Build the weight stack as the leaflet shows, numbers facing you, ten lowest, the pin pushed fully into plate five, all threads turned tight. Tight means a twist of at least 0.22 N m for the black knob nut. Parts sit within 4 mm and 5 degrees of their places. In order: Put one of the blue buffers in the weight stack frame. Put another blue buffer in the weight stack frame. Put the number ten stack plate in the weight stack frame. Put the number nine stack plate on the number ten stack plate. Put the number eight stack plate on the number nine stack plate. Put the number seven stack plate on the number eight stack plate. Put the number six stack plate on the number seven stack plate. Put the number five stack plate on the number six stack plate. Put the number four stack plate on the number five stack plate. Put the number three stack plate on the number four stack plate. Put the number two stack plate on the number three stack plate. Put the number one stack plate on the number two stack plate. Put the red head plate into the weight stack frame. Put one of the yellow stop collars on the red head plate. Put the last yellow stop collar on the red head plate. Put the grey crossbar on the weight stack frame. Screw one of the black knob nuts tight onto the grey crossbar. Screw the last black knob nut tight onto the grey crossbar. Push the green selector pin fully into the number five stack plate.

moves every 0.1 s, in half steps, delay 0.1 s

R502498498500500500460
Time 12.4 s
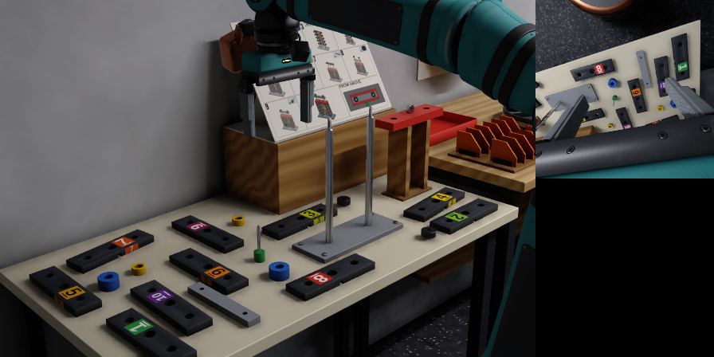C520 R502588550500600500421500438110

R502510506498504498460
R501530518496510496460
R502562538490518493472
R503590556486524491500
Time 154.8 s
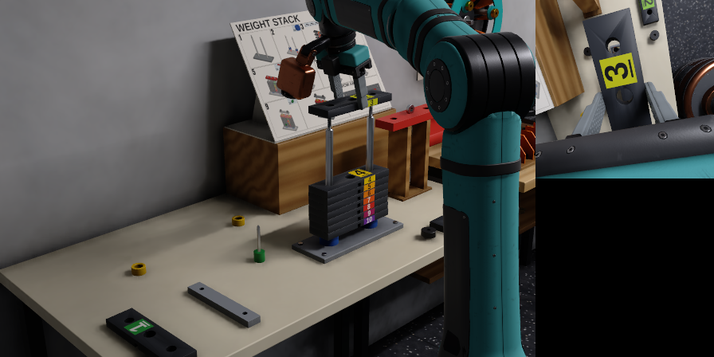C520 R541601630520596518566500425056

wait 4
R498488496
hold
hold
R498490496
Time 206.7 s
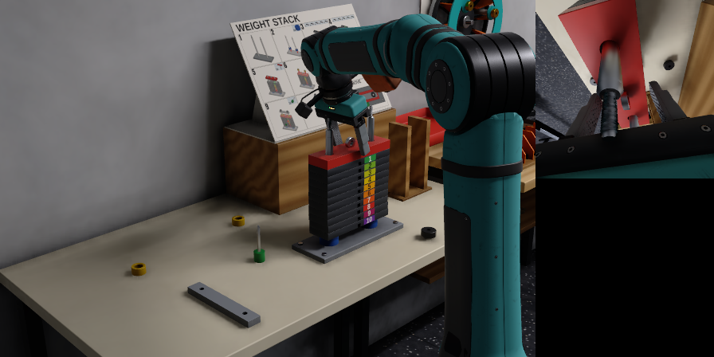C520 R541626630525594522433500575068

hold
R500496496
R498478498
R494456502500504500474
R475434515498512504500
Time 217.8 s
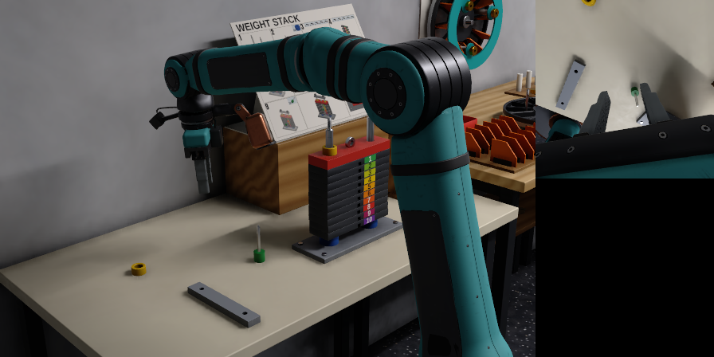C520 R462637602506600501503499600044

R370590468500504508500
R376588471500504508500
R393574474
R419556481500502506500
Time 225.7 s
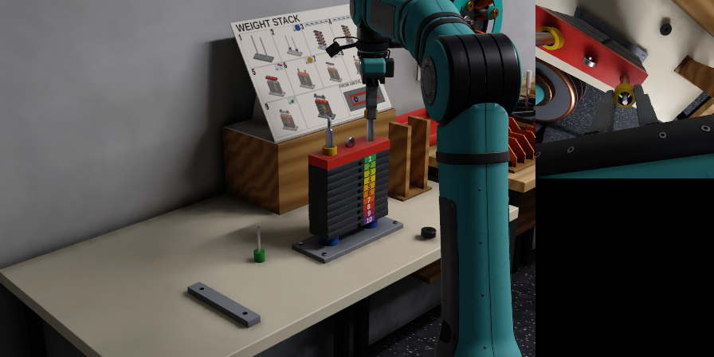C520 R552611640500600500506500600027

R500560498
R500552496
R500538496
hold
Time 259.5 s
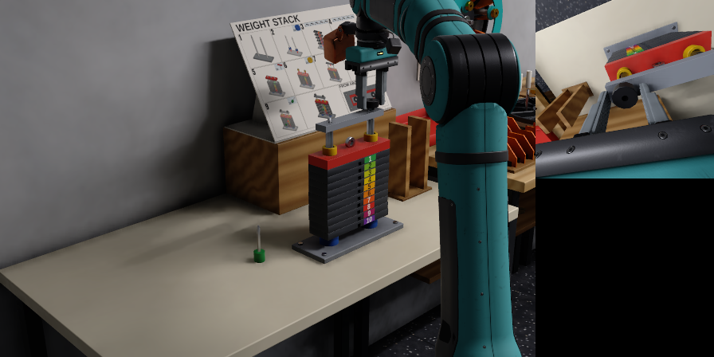C520 R552605641500600500426500432043

R500498496500360500500
R500498498500362500500
R500496498500362500500
R500496498500362500500
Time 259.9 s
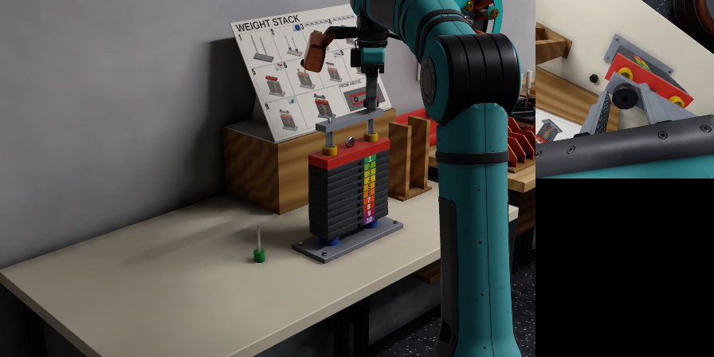C520 R552605641500600500501500400043

R498496496500360500500
R498498496498360500500
R498498498498362500500
R500498498500376500460
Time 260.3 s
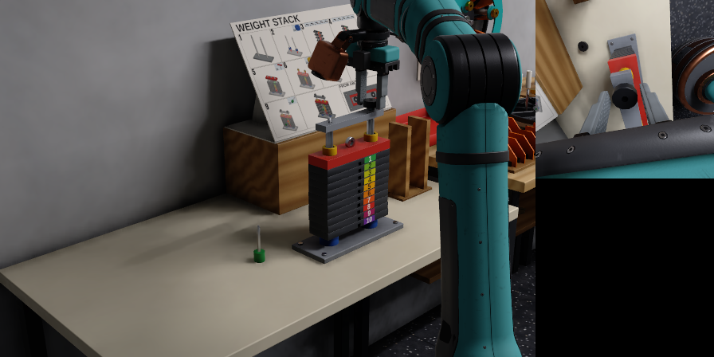C520 R552605640500600500575500434043

R500496498500454500460
R500496496500542500466
R500496496500610498500
R500496496500634500500
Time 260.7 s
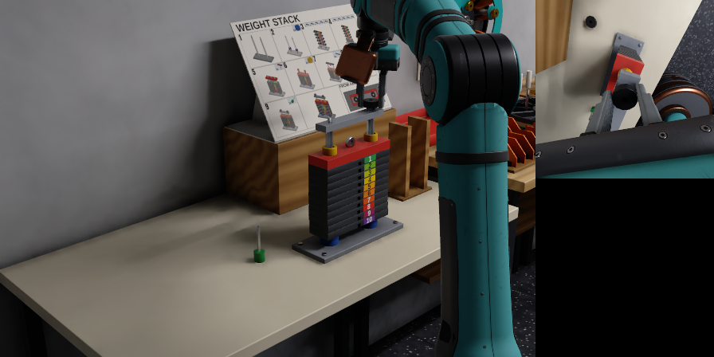C520 R552605641500600500594500466033

R500496496500640500500
R498496498500640500500
R498496498500638500500
R498496498500638500500
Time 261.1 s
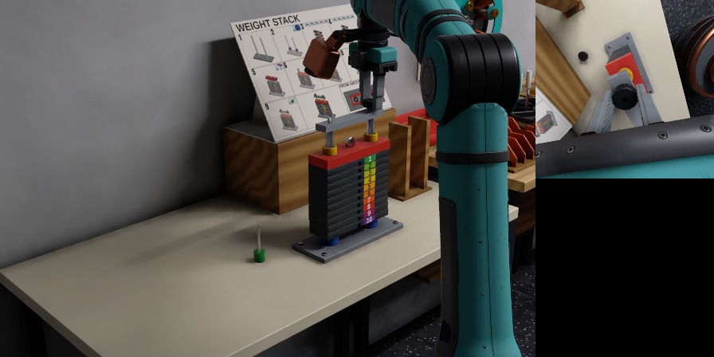C520 R552605641500600500540500408033

R498496498500638500500
R498496498500640500500
R498496498500640500500
R498496500500640500500
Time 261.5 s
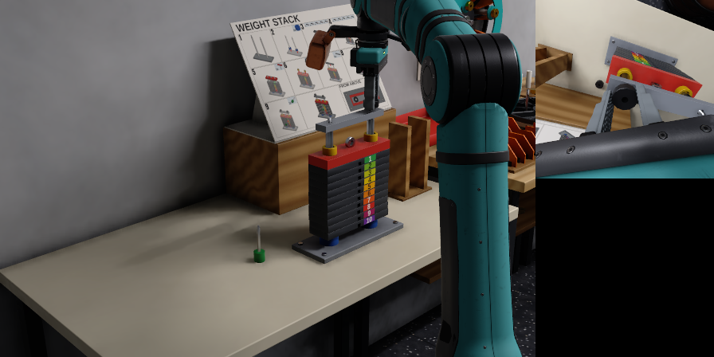C520 R552605640500600500460500408033

R498496500500638500500
R498496500500638500500
R500496500500638500500
R500496500502640500500
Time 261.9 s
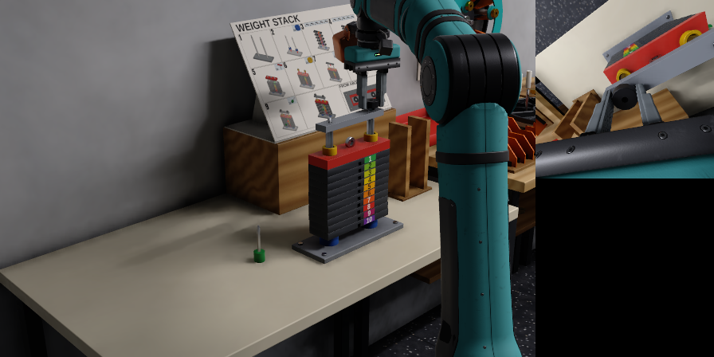C520 R552605640500600499405500468032

R500496500502640498500
R500496500502640498500
R500494500500640498500
R500494500500638498500
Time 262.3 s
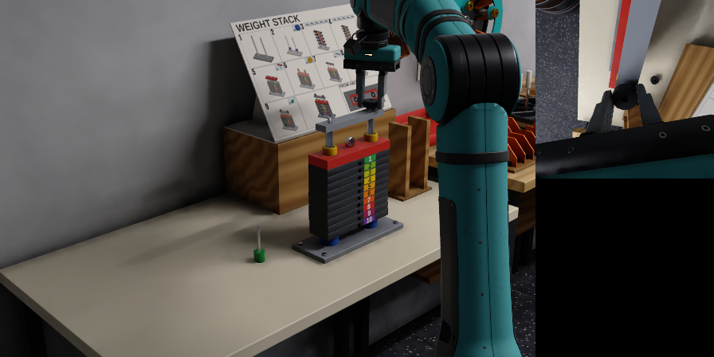C520 R552605640500600500413500549032

R500494500500638498500
R502494500500638498500
R502494498500640498500
R502494498500640498500
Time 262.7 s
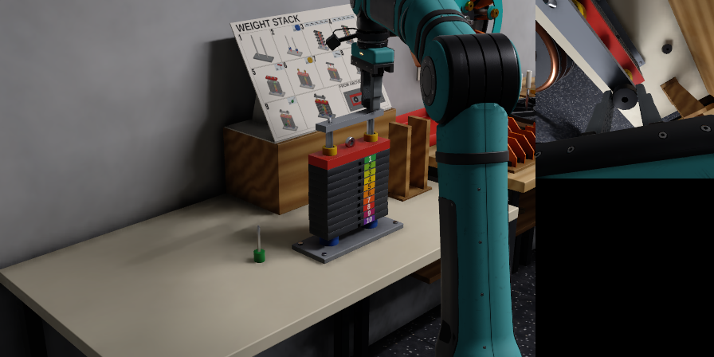C520 R552605640500600500477500597032

R502494498500640500500
R502494498500638500500
R502494498500638500500
R502494498500632500500
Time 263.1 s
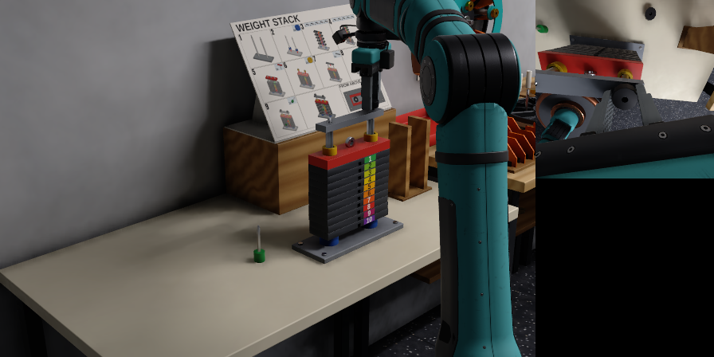C520 R552605641500600500557500582032

R500494498500594500500
hold
R500494496500516500500
hold
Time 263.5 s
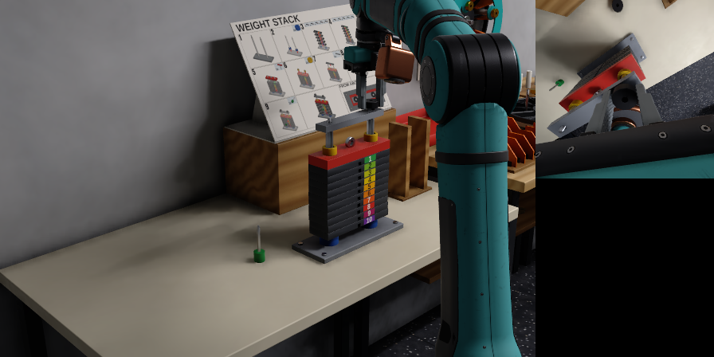C520 R552605641500600500594500535032

hold
hold
R500494496500452500510
R500494496500406500500
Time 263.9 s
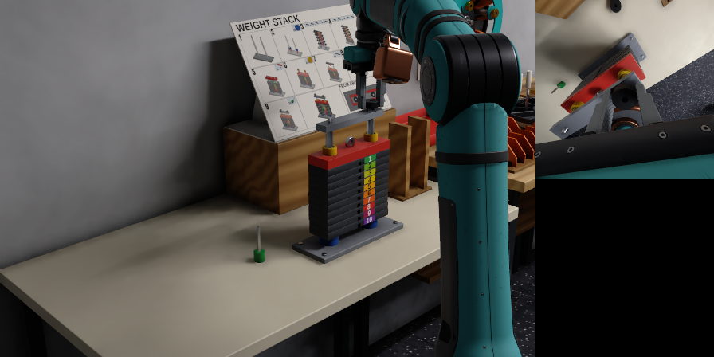C520 R552605641500600500594500533032

R500494498500372500500
R500498498500362500500
R500498498500362500500
R500498496500360500500
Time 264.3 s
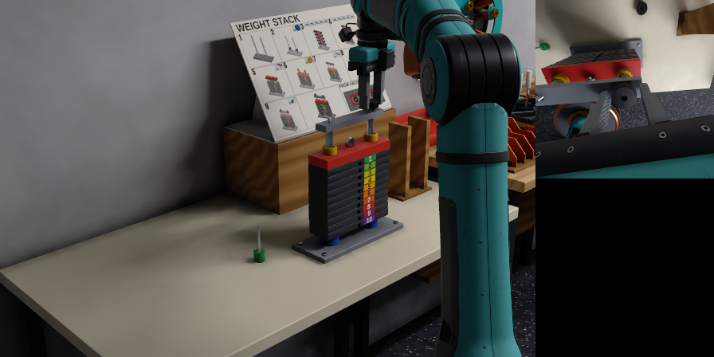C520 R552605641500600500556500583042

R500498498500360500500
R500498498502360500500
R500496498502362500500
R498496496502362500500
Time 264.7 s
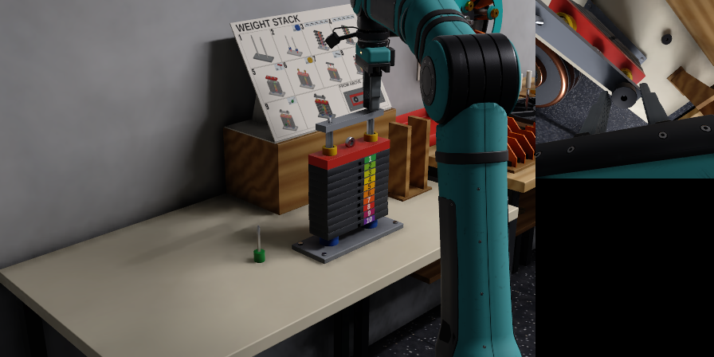C520 R552605641500600499476501597042

R498496496502362500500
R498498496502360500500
R500498498500360500500
R500496498500360500500
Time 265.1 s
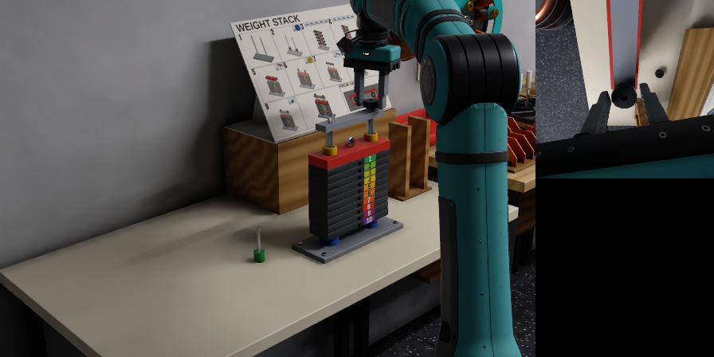C520 R552605641500600500412500548042

R500496498500362500500
R500496496502362500500
R500496496502362500500
R500498496500360502500
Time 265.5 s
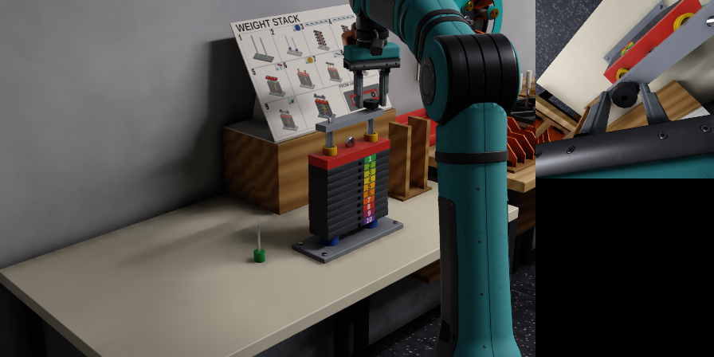C520 R552605641500600500405500467042

R500498498500360500500
R500498498500360500500
R500496498500362500500
R500496496498362500500
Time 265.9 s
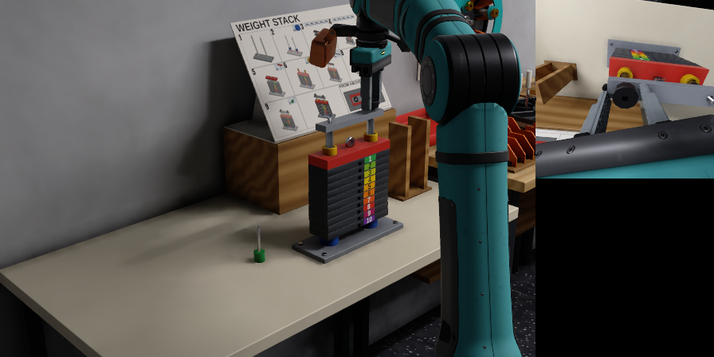C520 R552605641500600500461501408042

R500498498498362500500
R500498498500360500500
R498496498500360500500
R500496496500362500500
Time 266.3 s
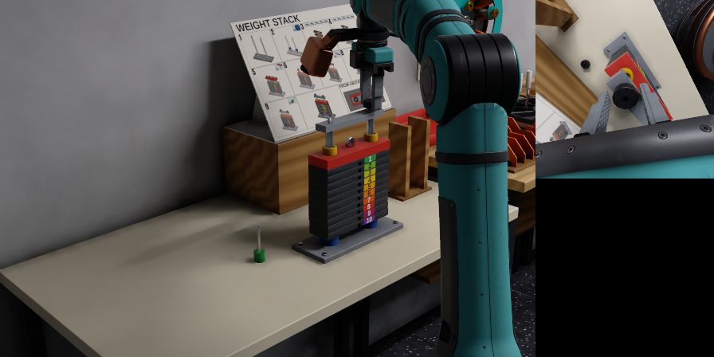C520 R552605641500600500542500409042

R500496496498362500500
R500498496498376500460
R498498498500452500460
R498498498500542500460
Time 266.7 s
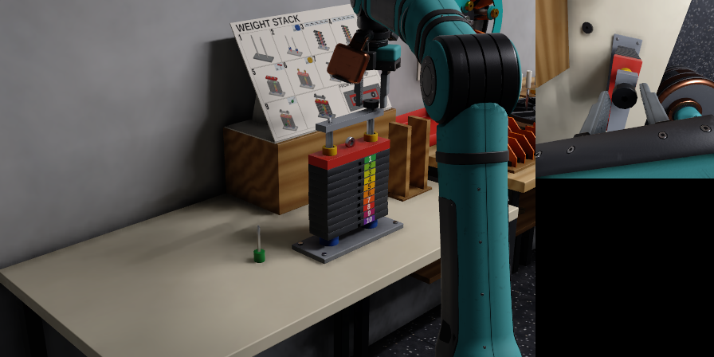C520 R552605641500600500595500468042

R500498498500610500490
R500498498500634500490
R500498498500640500490
R500496498500640500500
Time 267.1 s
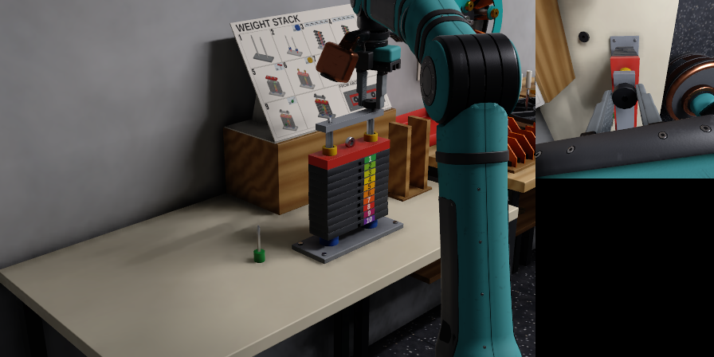C520 R552605641500600500574500433032

R500496498500640500500
R500496498500638500500
R500496498500638500500
R500496498500638500500
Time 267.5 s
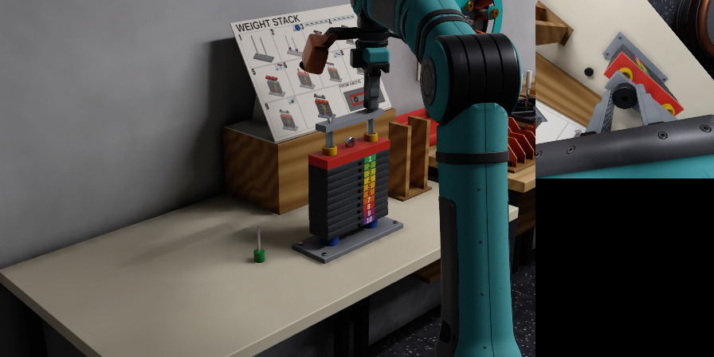C520 R552605640500600500500500400032

R498496498500640500500
R498496498500640500500
R500496498500640500500
R500496498500638500500
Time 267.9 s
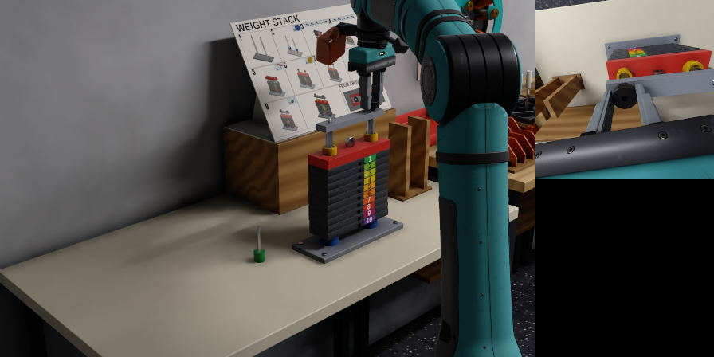C520 R552605640500600500426500432032

R500496500500638500500
R500496500500638500500
R500496500500640500500
R500496500500640500500
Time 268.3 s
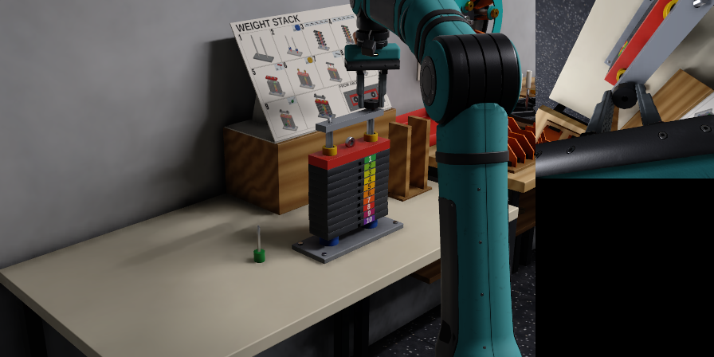C520 R552605640500600500400500509032

R500496500500640500500
R500496500500638500500
R500496498500638500500
R500496498500640500500
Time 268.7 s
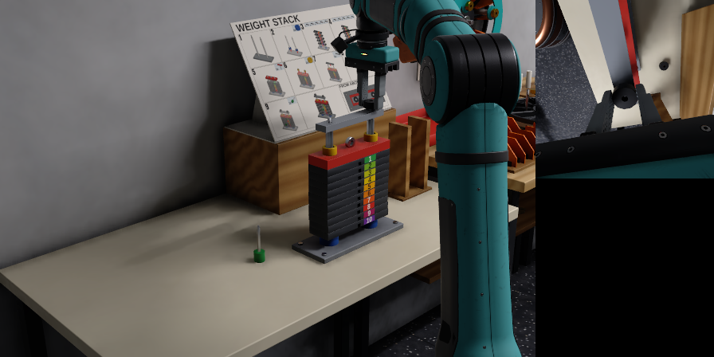C520 R552605640500600500440500580032

R500496498500640500500
R500496498500640500500
R500496498500638500500
R502496498500638500500
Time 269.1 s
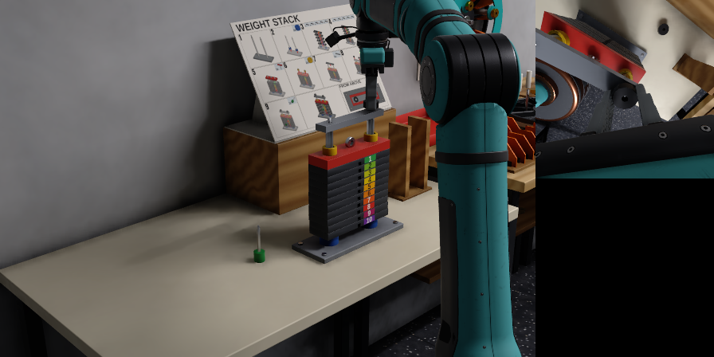C520 R552605640500600500518500598032

R502496498500638500500
R500496498500632500500
R500496498500594500500
hold
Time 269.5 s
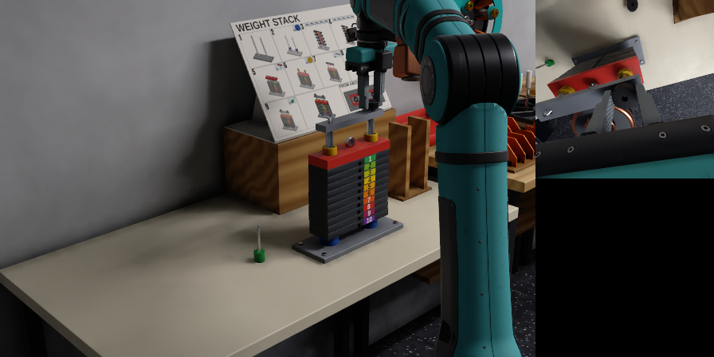C520 R552605641500600500584500554032

R500494498500516500500
hold
hold
hold
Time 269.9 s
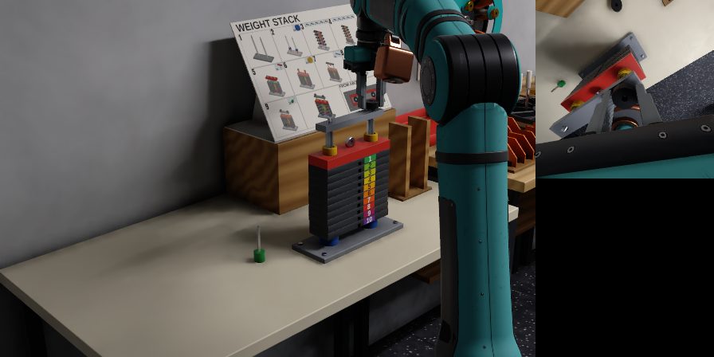C520 R552605641500600500594500534032

R500494498500456500510
R500494498500412500500
R500496498500378500500
R500498496502370500500
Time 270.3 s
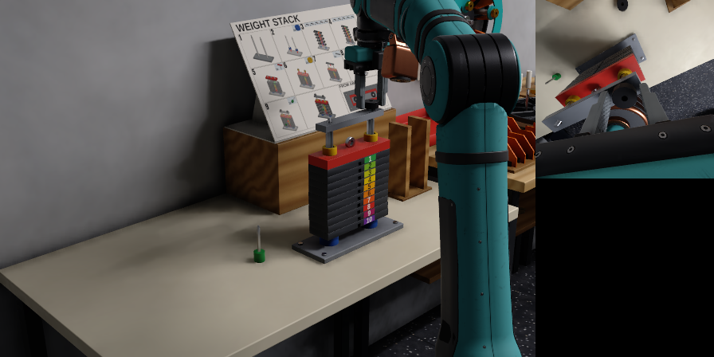C520 R552605641500600500585500553042

R500498496502370500500
R500496496502370500500
R500496498500368498500
R500498498500368498500
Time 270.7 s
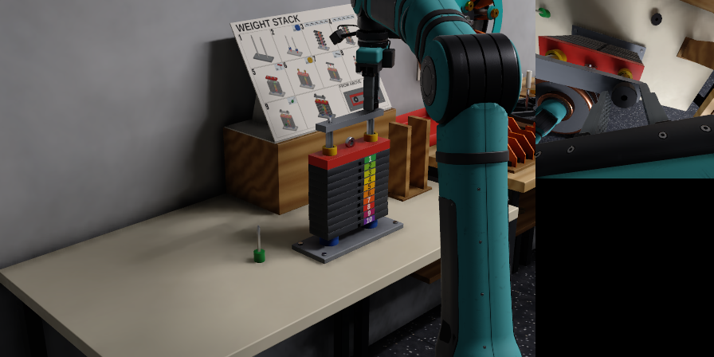C520 R552605641499600500524500597042

R498498496500368500500
R498496496502370500500
R500496496502370500500
R500496498502370500500
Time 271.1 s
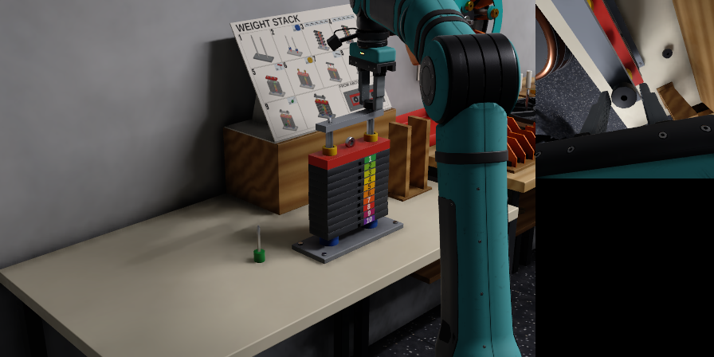C520 R552605641500600499448501585042

R500498498500370500500
R500498498500368500500
R500496496500368500500
R500496496500368502500
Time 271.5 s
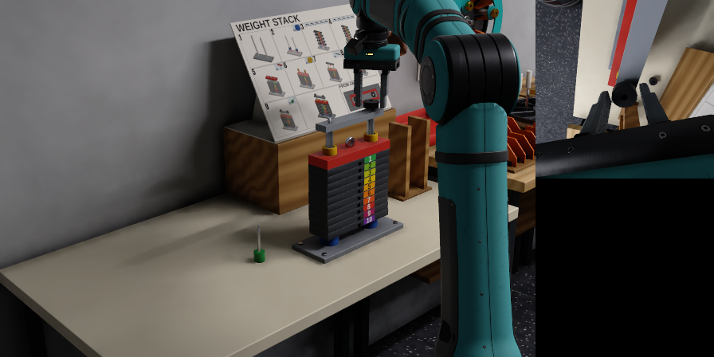C520 R552605641501600500403501524042

R500496496500370502500
R500498498500370502500
R500498498500370500500
R498496498500376500500
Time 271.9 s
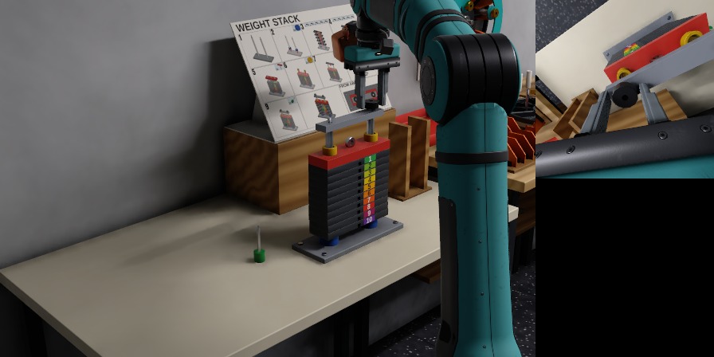C520 R552605641500600500415500448042

R498496496500412500500
hold
R500498496
hold
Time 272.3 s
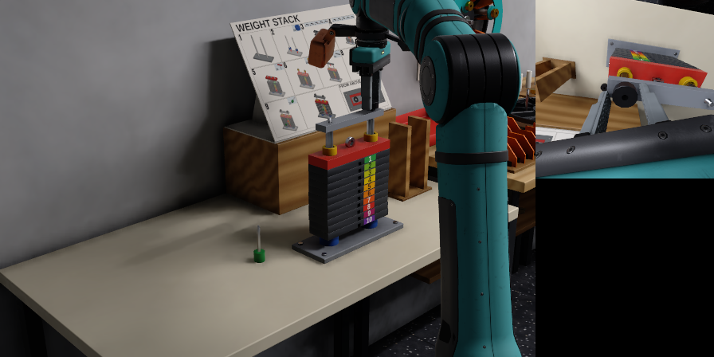C520 R552605641500600500457500410042

R500498498
R500496498500508500460
R500496498500546500460
R500496498502590500466
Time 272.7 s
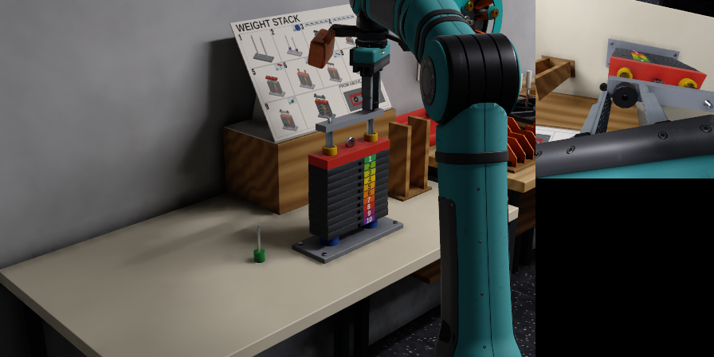C520 R552605640500600499457500410034

R500496498502624500500
R500496498502638500500
R500496498502640500500
R500496498502640500500
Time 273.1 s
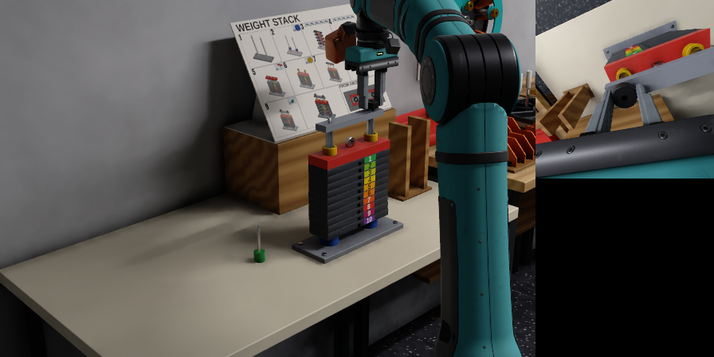C520 R552605640500600500412500452033

R500496498500640500500
R500496498500636500500
R500496498500612498500
R500496498500586498500
